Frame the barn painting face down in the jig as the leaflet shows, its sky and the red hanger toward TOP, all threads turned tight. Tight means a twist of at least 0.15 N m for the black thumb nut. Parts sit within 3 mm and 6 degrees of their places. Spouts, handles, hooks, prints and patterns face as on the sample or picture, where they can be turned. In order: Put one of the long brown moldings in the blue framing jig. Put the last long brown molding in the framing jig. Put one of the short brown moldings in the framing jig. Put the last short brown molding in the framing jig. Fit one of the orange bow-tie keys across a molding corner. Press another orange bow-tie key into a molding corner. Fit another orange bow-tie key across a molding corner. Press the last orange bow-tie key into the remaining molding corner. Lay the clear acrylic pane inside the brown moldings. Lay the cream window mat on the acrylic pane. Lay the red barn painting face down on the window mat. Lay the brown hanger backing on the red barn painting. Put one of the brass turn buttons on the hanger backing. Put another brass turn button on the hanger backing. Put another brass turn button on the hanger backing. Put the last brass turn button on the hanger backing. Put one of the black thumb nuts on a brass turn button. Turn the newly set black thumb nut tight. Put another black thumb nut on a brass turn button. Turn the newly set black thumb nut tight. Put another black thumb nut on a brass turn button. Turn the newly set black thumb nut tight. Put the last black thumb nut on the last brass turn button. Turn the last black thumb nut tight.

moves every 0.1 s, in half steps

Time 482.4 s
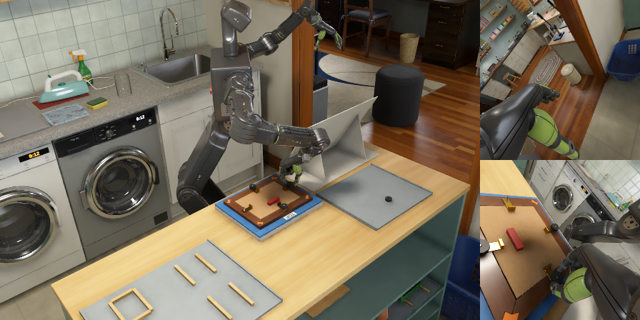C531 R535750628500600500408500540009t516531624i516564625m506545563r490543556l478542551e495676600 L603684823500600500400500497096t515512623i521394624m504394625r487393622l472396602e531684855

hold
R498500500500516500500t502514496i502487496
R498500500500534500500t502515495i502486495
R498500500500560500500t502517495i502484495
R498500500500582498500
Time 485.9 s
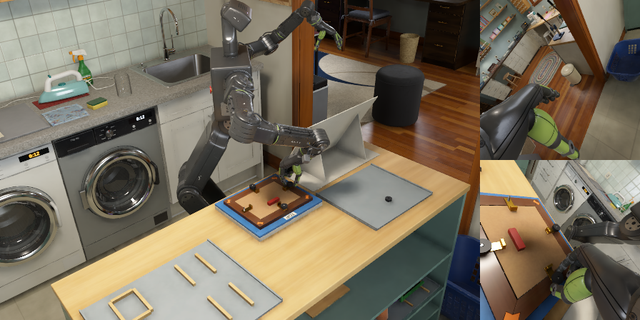C531 R535751628500600500408500539010t515529624i515565626m507543574r490540566l478539559e494675600 L603684823500600500400500497096t515512623i521394624m504394625r487393622l472396602e530684855

R500498500500586500500t502512496i502487496e458486499
R498498500500598500500t502513496i502486496m500500497r500500497l501500497
R498498500500600498500t502512497m500500497r500500497
R498498500500600498500m500500497r500500497l501501498
R498498500500600498500m500500497r500500497l500500498
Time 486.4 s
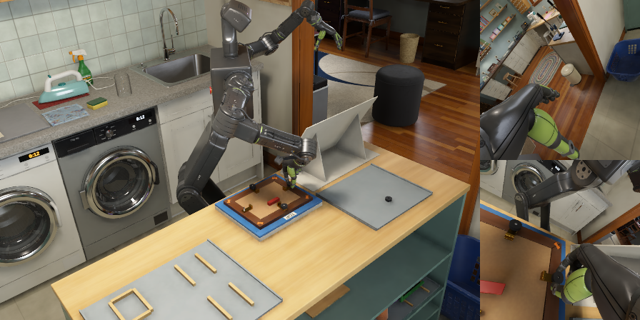C531 R535751628500600500474500597008t515530624i516564625m507544569r490540561l479539555e480669601 L603684823500600500400500497096t515512623i521394624m504394625r487393622l472396602e531684855

R498498500500600500500
R498498498500592500500m500500497r500501497l500500498
R498498498500558498500
Rm500500497l500501498
hold
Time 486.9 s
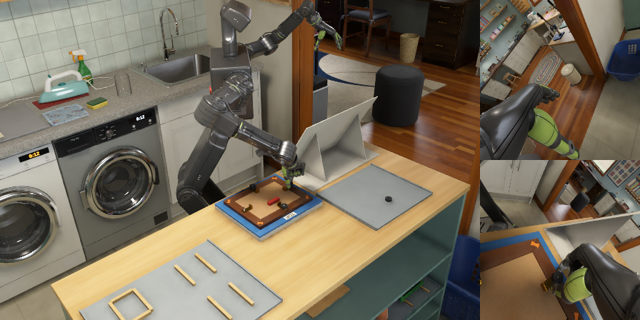C531 R535751628500600500536500593008t515531624i516564626m507544565r490541558l479540552e468662605 L603684823500600500400500497096t515512623i521394624m504394625r487393622l472396602e531684855

R500498500500500500500m500501498r500501499l500501499
hold
hold
R498498500500490500500t501509498i501490497r500501499l500501500
R498498500500478500500t500503499i500496499r499500500l500501500
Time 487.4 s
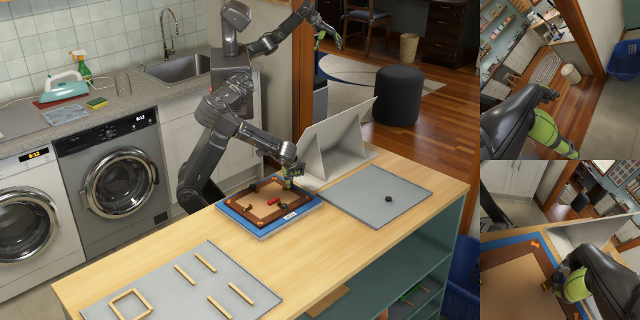C531 R535751628500600500534500594009t516530624i516564626m507545563r490542557l478541551e468662605 L603684823500600500400500497096t515512623i521394624m504394625r487393622l472396602e531684855

R500500500498446500500t500499500i500501500r500499500l500499500
R500500500498412500500t499497500i500503500l500499500
R500498502500396500500
R498498502500394502500t500498500
R498498502500394502500t500499500
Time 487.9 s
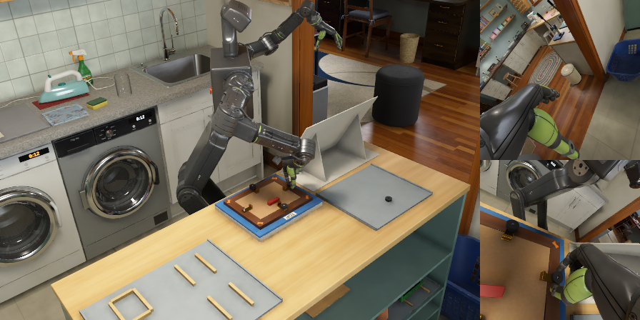C531 R535751628500600500460500592013t515528624i515567626m507545563r490541557l478540551e483669601 L603684823500600500400500497096t515512623i521394624m504394625r487393622l472396602e531684855

R498498502500394500500m500499501r500500501l501500501
R496498502500394500500t500499500m500499505r500499502l501499503
R496498502498402502500m500500506r500500505
R498498502498440502500m500500506
R498498502500478500500m500500502r500499503l500500504
